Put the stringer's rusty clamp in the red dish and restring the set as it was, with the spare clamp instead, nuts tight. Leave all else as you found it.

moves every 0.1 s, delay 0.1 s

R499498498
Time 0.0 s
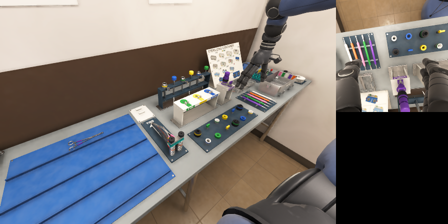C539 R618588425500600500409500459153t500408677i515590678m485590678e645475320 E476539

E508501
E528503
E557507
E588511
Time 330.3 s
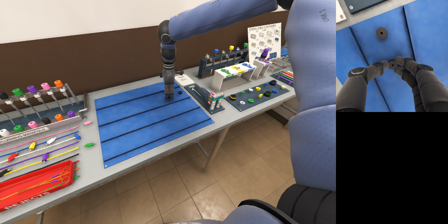C545 R500628420500600500509500400016t500479677i515517679m485516679e589500371 E486544

Rt500510497i500493498m500496498
Ri500493498m500495498
hold
R500494498i500492497
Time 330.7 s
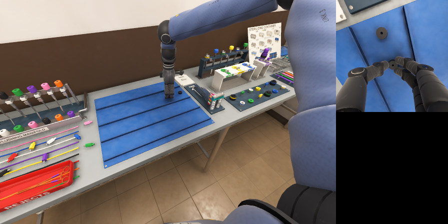C545 R500628419500600500509500400014t500481677i515517679m485516678e589500371 E486544

R500489498
R499484499i500491497m500494498
R499483499t500509497
R499486499499500500500e499494497
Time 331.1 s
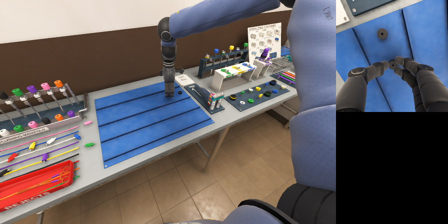C545 R500623419500600501509501400013t500481677i515517679m485516678e590497370 E486544

R499491499
hold
hold
hold
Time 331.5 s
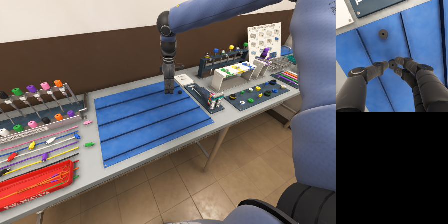C545 R500620419500600500509500400013t500481677i515517679m485516678e590495369 E486544

R502493497
R507487495501497500500
R515484491501484500500
R523483487500469500500
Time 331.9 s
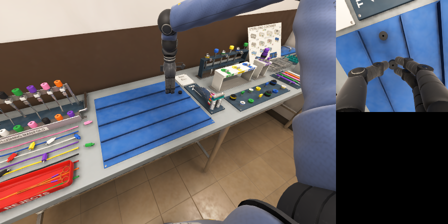C545 R502618419500600500511500401013t500481677i515517679m485516678e592493368 E486544

R530480484499461500500e526481481
R535478481500457499500e529478477
R538477480500456499500e532480474
R539477480499456499500e533484473
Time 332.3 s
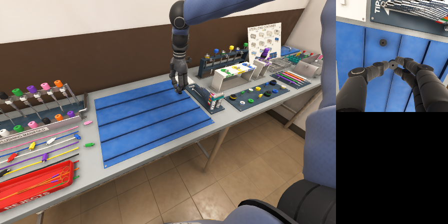C545 R517609411500600501569501427013t500481677i515517679m485516678e607483356 E486544

R538478480499457499500e532486473
R536479481500458499500e531486472
R536479481500458499500e530488472
R537480481499458499500e530490472
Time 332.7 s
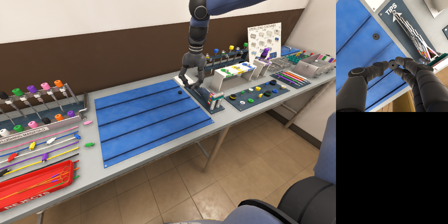C544 R532601404499600501597501477013t500481677i515517679m485516678e618477346 E486544

R537486481499458499500e529494473
R536492481500458499500e529499474
R534497482500458499500e534515481
R531501483499459499500e534522487
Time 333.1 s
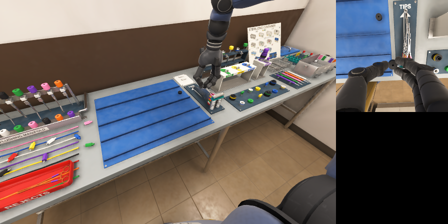C544 R549595397499600501591500541013t500481677i515517679m485516678e633475333 E486544

R525507487499469499500e527522492
R515511491500482499500e521525499
R507511495500492499500e513521503
R502508498
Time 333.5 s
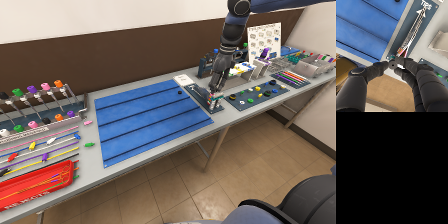C544 R559598391499600500563500578013t500481677i515517679m485516678e645485329 E486544

R499504498
R499500498
hold
hold
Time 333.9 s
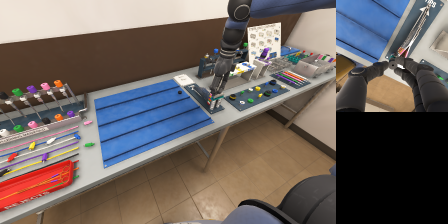C544 R560601391500600500562500579013t500481677i515517679m485516678e646487330 E486544

hold
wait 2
R499499499
R498501499
R498503499
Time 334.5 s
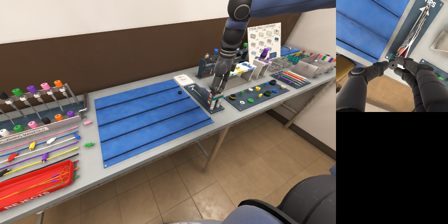C544 R561601391500600500562500579013t500481677i515517679m485516678e646487330 E486544

R499504499
R499503499
R499503499
R499502498
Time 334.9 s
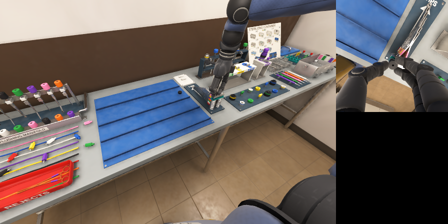C544 R560603391500600500562500579013t500481677i515517679m485516678e646488331 E486544

hold
hold
R499501499500506500500
R498502499500513500500
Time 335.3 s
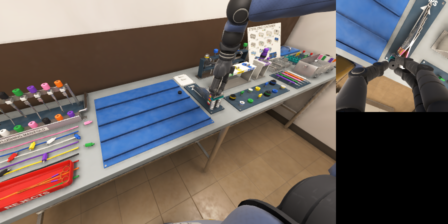C544 R560603391500600500562500579013t500481677i515517679m485516678e646488331 E486544

R498502499500522500500
R498501499500531500500e503506502
R498501500500539501500
R498502500499544501500e503507502
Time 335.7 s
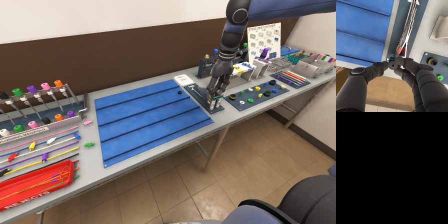C544 R560603391500600500587500548013t500481676i515517678m485516678e647490332 E486544

R499502500499547500500
R499501500500547500500
R499502500500547500500e504508502
R499502500500547500500
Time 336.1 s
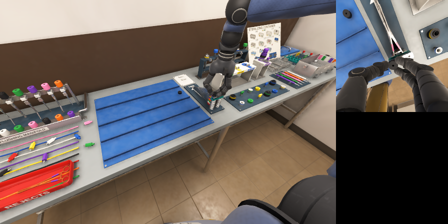C544 R560603392500600500599500489013t500481676i515517678m485516678e647492332 E486544

R499501500500547500500e503508502
R500501500500547500500
R500502499500547500500e504508501
R500502499500547501500
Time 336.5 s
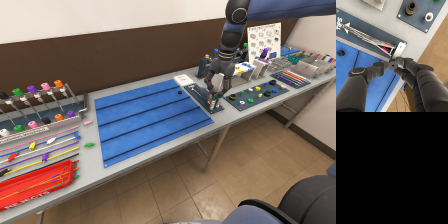C544 R560603392500600500561500421013t500481676i515517678m485516678e648494333 E486544

R500501499500547500500e504508501
R500502499500547500500
R500502499500547500500e504507501
R500501499500547500500
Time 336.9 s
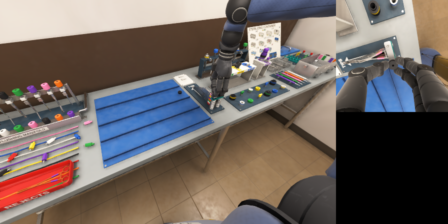C544 R561603392500600500494500400013t500481676i515517678m485516678e649496333 E486544

R500502498500547500500e504508501
R500502498500547501500
R500501498500547501500e504508500
R500502498500547500500
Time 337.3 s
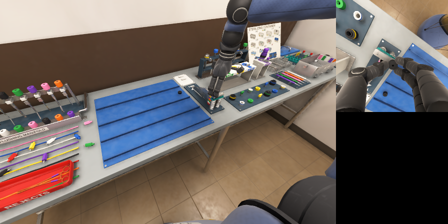C544 R561603392500600500437500423013t500481677i515517678m485515678e650498334 E486544

R499502497500547500500e503507501
R499501497499547500500
R499502497499547500500e503507501
R499502497500547500500
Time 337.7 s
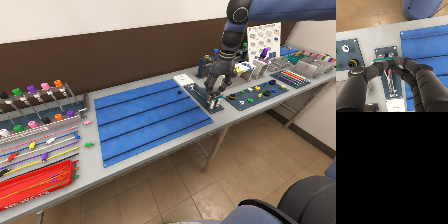C544 R561604392500600500401500483013t500481677i515516678m485515678e650499334 E486544

R499501497500547500500e504507500
R499502497500547500500
R498502497500547500500e503506501
R498502497500547501500
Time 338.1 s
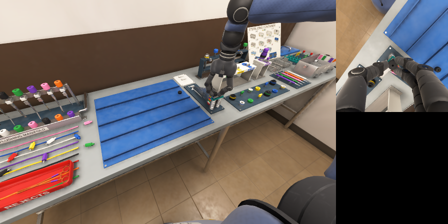C544 R561604391500600500420500559013t500481677i515516678m485515678e651501334 E486544

R498502497500547501500e503507500
R498502498500547500500
R497501498500547500500e501506502
R497502498500543500500
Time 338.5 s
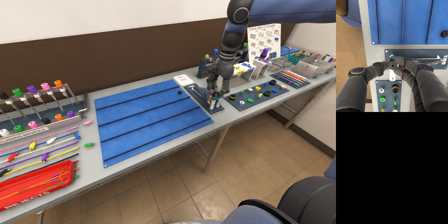C544 R561604391500600500478500598013t500481677i515516678m485515678e651502335 E486544

R498502498500525500500
R498501498500508500500
hold
hold
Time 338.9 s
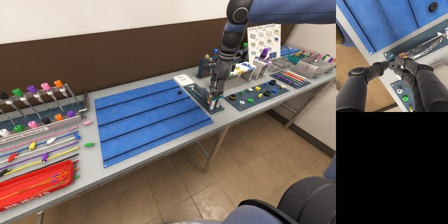C544 R561604391500600500510500600013t500481676i515516678m485516678e651503335 E486544

R499498499
hold
hold
hold
R499498499
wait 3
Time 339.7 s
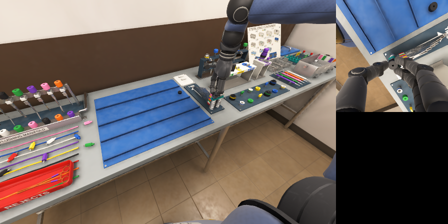C544 R561603391500600500510500600013t500481677i515517678m485516678e651503335 E486544

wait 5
R499501498500499500500t500505499i500496499m500497499e501500499
R498502498500498500500t500501500i500499500m500500501e500497498
R498500498500495500500t500498500i500501500m500502500e499494498
R498498499500490500500t500497500i500503500m500503500e499493497
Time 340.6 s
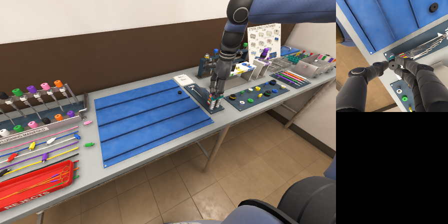C544 R561603391500600500506500600015t500480677i515518679m485517679e651501334 E486544

R499495499500475500500t500496500i500504500m500504500
R499492499500460500500t500495500i500506500m500506500e500495497
R499492499500454500500t500497499m500505499e499494497
R499494499500453500500i500502499e499496498
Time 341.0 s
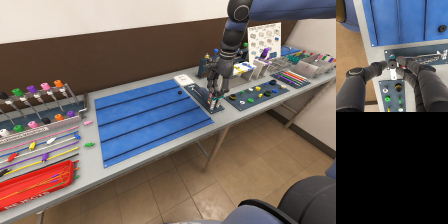C544 R561602391500600500463500593025t500475677i515522679m485522678e650498333 E486544

R499497500500453500500m500501500e500498499
R499497500500454500500
R499497499500454500500e500498499
R500498499501453500500
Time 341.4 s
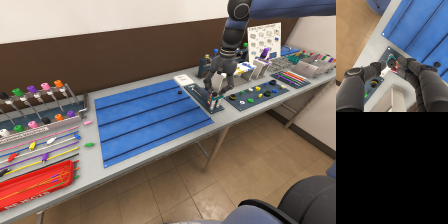C544 R560601391499600499407500537027t500475676i515523678m485524678e649495332 E486544

R500498499501453500500t500500501e499498499
R499499499500454499500
R499498499500454499500e499498500
R499499499500453500500
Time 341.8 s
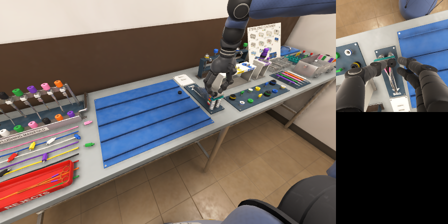C544 R561600392500600500406500466027t500474677i515523678m485524678e649494332 E486544

R499498499500453500500e501498498
R499498498501453500500
R499498498501454500500e500497498
R499499499500455500500e502502500
